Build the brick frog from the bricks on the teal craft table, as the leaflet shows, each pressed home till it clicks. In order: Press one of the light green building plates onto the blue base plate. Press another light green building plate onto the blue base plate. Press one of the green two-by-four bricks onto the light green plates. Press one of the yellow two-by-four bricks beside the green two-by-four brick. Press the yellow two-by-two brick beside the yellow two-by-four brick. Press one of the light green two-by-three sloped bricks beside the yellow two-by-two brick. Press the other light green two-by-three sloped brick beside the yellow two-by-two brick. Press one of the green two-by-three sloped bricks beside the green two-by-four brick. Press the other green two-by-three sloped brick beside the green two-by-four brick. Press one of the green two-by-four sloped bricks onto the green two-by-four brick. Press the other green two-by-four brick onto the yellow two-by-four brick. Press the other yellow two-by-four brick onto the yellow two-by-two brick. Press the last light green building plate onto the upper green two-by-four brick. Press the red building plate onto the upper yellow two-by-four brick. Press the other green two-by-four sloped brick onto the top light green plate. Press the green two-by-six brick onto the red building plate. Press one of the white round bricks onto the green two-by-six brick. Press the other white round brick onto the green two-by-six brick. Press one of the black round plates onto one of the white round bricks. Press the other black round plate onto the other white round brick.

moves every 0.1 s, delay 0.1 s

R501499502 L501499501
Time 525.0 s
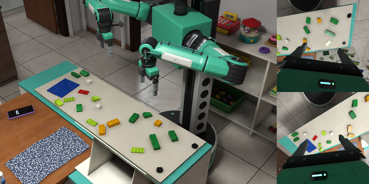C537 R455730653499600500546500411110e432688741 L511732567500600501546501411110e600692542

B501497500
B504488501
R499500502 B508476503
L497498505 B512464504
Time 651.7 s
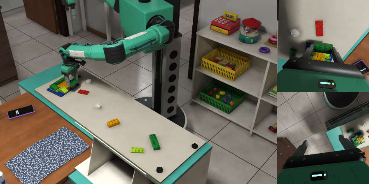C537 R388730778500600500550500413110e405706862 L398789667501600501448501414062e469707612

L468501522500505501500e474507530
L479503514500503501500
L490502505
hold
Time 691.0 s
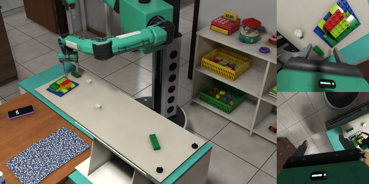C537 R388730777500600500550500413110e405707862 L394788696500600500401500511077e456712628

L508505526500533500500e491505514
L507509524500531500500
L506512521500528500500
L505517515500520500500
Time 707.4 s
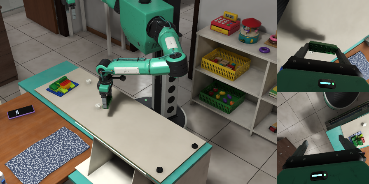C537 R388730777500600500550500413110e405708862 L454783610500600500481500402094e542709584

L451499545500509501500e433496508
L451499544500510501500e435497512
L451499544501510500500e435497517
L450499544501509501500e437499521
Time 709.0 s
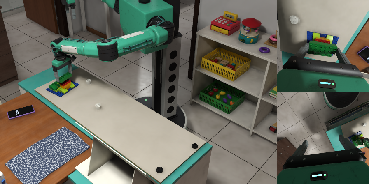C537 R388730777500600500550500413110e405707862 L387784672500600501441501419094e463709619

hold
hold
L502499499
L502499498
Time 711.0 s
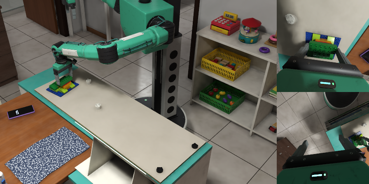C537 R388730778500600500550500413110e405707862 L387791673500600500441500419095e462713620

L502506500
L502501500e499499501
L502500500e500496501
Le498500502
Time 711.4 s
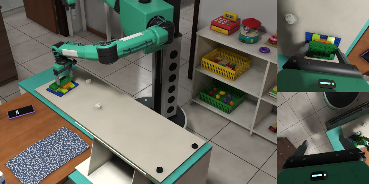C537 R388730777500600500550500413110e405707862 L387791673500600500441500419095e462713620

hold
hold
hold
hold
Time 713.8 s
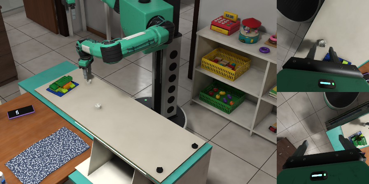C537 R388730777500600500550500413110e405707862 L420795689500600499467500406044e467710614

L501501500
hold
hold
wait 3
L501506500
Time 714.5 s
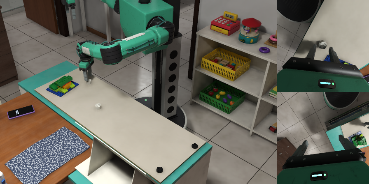C537 R388730777500600500550500413110e405708862 L421797689500600500467500406044e467711614

L501513500
L501516500
L502514500
L502509500
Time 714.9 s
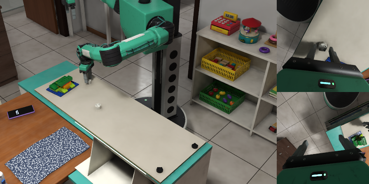C537 R388730777500600500550500413110e405708862 L420802689501600500467500406044e467714615

L501504500
L501501500
hold
L501500500500500500460
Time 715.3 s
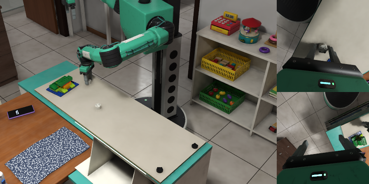C537 R388730777500600500550500413110e405708862 L421804689500600499467500406044e466715615

L501500500500500500460
L501499500500500501468
hold
hold
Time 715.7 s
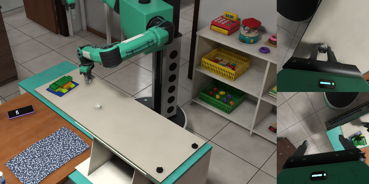C537 R388730777500600500550500413110e405708862 L420804689500600499467499406030e466715615

hold
L501489499
L500476499501501500500
L496461498501502500500e504477498
L490453496500504500500e503472500
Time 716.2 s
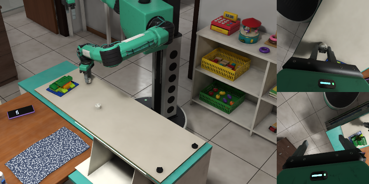C537 R388730777500600500550500413110e405708862 L420800689500600500467500406030e467713614

L477457491500507500500
L466468487500510499500
L456483483500513499500
L452493482500515500500
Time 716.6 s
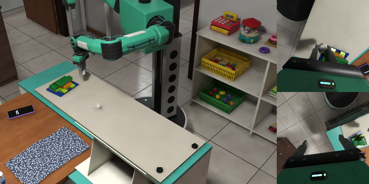C537 R388730778500600500550500413110e405707862 L411783686500600500458500409030e468704615

L461501485501513500500e488506512
L473504490500509501500e490507510
L487503495e494505506
L497501498500501501500e498503502
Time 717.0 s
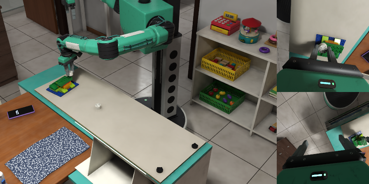C537 R387730777500600500550500413110e405707862 L394783680501600501442501418030e463707619

hold
hold
L501499500
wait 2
L501499501
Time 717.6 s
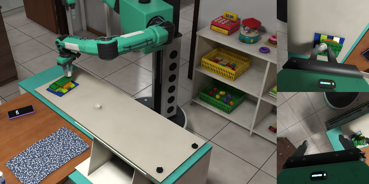C537 R388730777500600500550500413110e405707862 L393783679500600501442501419030e463707620

hold
hold
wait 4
L500502500
L499504500
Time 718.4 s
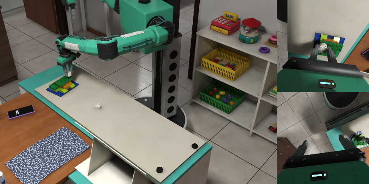C537 R388730777500600500550500413110e405707862 L393783680500600501442501419030e463707620

L499506500
L500506500500501500500
L500505500
L499502500
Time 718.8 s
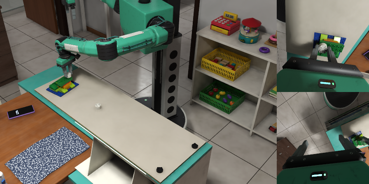C537 R388730777500600500550500413110e405707862 L392786680500600501441501419030e462709620

L500502499
L501503498
L502507498
L502512498
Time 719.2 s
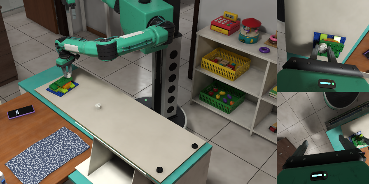C537 R388730778500600500550500413110e405707862 L392786680500600501441501419030e462709621

L502513498
L502512498
L502508498
L502505498
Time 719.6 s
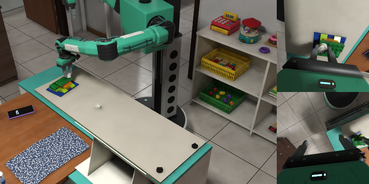C537 R388730778500600500550500413110e405707862 L392786680500600501441500419030e461710621

L502504498
hold
hold
hold
L502502498501499500500
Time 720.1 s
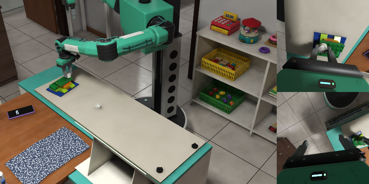C537 R388730778500600500550500413110e405707862 L392786680500600501441501420030e462710620

L502500497502498501500
hold
hold
L502500500
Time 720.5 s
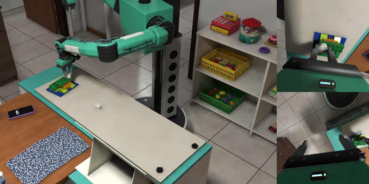C537 R388730777500600500550500413110e405707862 L392786679499600503442502419030e463710619

L502500501
hold
L501500500
L500505500
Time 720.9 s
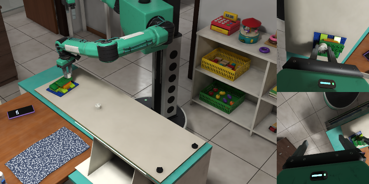C537 R388730777500600500550500413110e405707862 L392786679499600503442501418030e463710619

L501510500
L501510500
hold
L501504500e498501502
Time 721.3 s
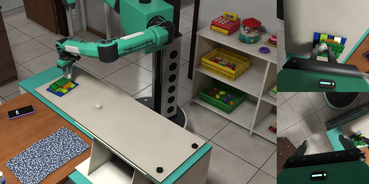C537 R388730778500600500550500413110e405707862 L392787679499600503442501418030e462711619

L501501500e499499501
L501500500e499500501
Le499502501
hold
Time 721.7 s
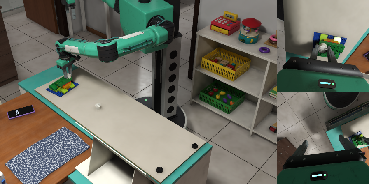C537 R388730777500600500550500413110e405707862 L392787679499600503442501418030e462710619

hold
L501500500500500500514
hold
hold
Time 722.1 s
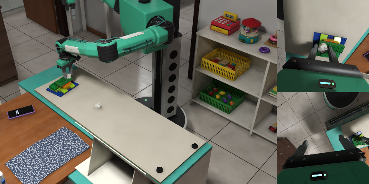C537 R388730777500600500550500413110e405707862 L392787679499600502442501418044e462710619

hold
L501497500
L502489500
L504481497501501500500
L512480488500503500500
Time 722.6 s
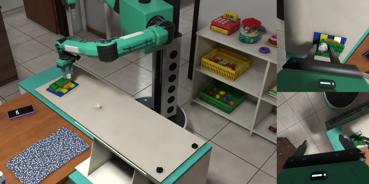C537 R388730777500600500550500413110e405707862 L392786680499600503442502418044e463710619

L522484477500506500500e521488480
L534491465500510500500
L542496456499513500500
L546499451499514499500
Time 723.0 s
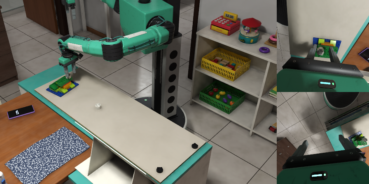C537 R388730778500600500550500413110e405707862 L400780671499600503435501424044e471705611

L547500450499514499500e551499466
L547501451499514499500e554499469
L547503451499514499500e555501473
L547508451499514499500e557505476
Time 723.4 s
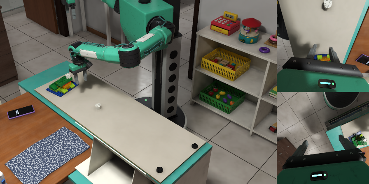C537 R388730777500600500550500413110e405707862 L418780650499600501421500438044e493705596

L545515452500513499500e556509480
L539524459500511500500e547512486
L531532468499509500500e534516491
L519532480499506499500e518515495
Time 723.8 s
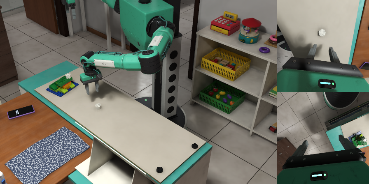C537 R388730777500600500550500413110e405708862 L436786630500600501411500454044e516708587

L509526491
L503515498
hold
hold
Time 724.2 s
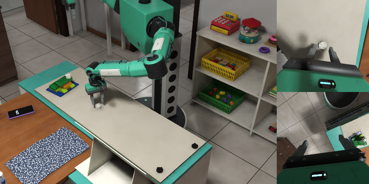C537 R388730777500600500550500413110e405708862 L441797625500600500409500459044e521713586

hold
hold
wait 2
L501506500500501501500
L501513501
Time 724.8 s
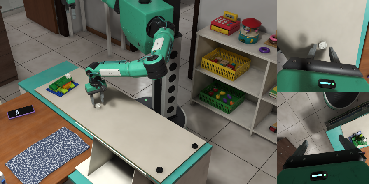C537 R388730777500600500550500413110e405708862 L441797625500600500409500459044e521713586

L501516501
L500514500
L501510500
L501505500
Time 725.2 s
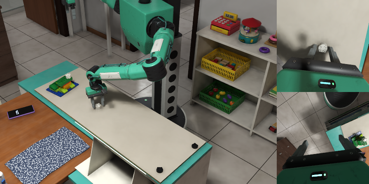C537 R388730777500600500550500413110e405708862 L441804625500600500409500460044e520716586

hold
hold
L501499500500500500460
L501499500500500500460
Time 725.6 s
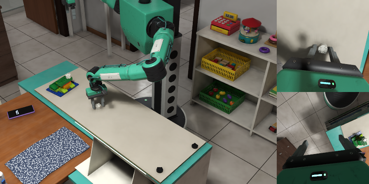C537 R388730777500600500550500413110e405708862 L441804625500600500409500460043e520717586

L501499500500500500468
hold
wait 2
L501489500
L500478501
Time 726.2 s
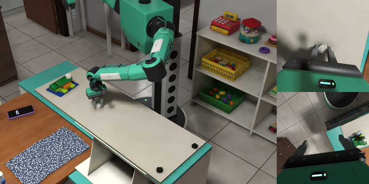C537 R388730777500600500550500413110e405708862 L441804625500600500409500460030e520717586

L495464504500498500500e497483501
L488456510500497500500e489480503
L474455518500494500500e473481507
L463463525500490500500e459483512
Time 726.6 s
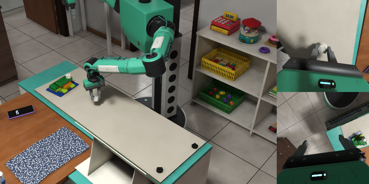C537 R388730777500600500550500413110e405707862 L437789628499600500410499457030e519710586

L454472531500488500500
L450482534500487500500
L449490536500486500500
L448496536500486501500e443499529
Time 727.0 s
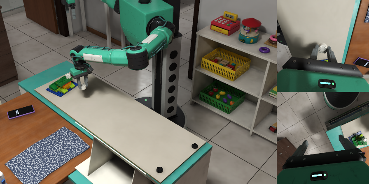C537 R388730777500600500550500413110e405708862 L418779641501600500419501441030e500705593

L448498536500486501500e445499533
L448499535500486501500e449502535
L451499533500487501500e452505537
L457500529500489501500e460505535
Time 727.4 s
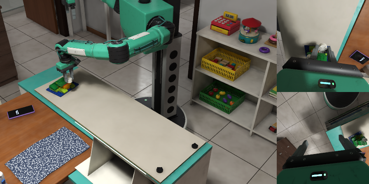C537 R388730777500600500550500413110e405707862 L396778656501600501433501426030e477705607

L467502522500491501500
L479504514500494501500
L490503506
hold
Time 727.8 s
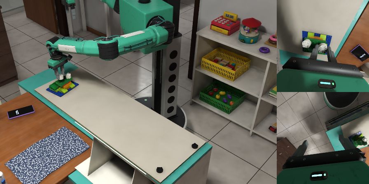C537 R388730778500600500550500413110e405707862 L383779665501600501441501419030e464707619

hold
hold
hold
hold
L502499499
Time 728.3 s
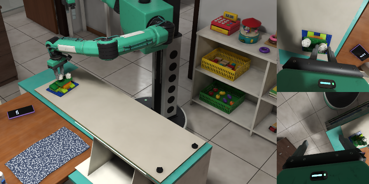C537 R388730777500600500550500413110e405707862 L383780665500600501441501419030e463707619

hold
hold
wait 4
L501503499
L501507500
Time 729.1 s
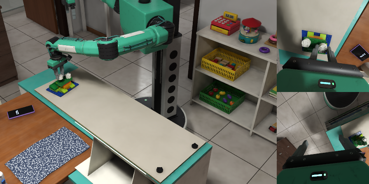C537 R388730777500600500550500413110e405707862 L383779665500600501441501419030e463707619

L501511501
L500512502
L500511502
L501508501
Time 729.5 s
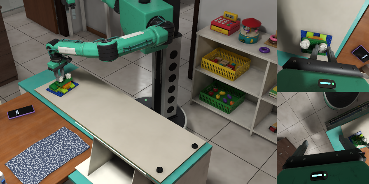C537 R388730777500600500550500413110e405707862 L383784665500600501441501419030e462710620

L501504501
L501502501
L501501501
L502502500
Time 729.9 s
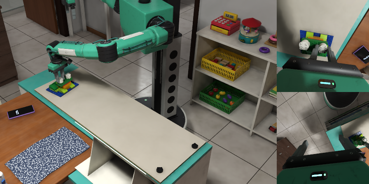C537 R388730777500600500550500413110e405707862 L383786666500600500441501419030e462711620

L502506500
L502511500
L502510500
hold
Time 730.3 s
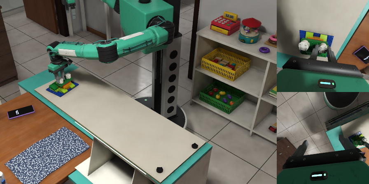C537 R388730778500600500550500413110e405707862 L383787666500600500441500419030e462712620

L502505500e498501502
L502501500e500497501
Le499501501
hold
